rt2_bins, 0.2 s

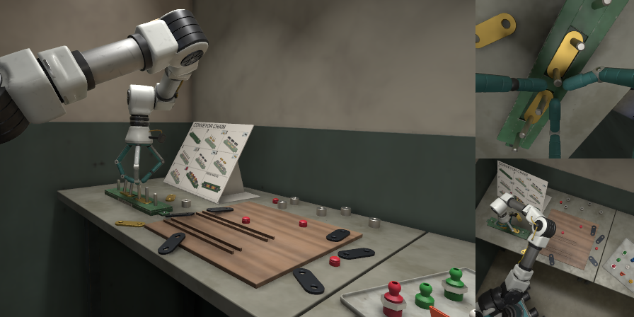R 524 -347 44, -4 3 -100, -62 78 5, 22, tips 0 -17 167, 15 9 168, -15 9 168. Base. Camera -528 -595 285, 99 -7 -13, -6 -100 2

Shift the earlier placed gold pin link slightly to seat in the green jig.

0 151 147 139 137 135 125 223 128 128 128 128 128 128 128 128 128 128 128 128
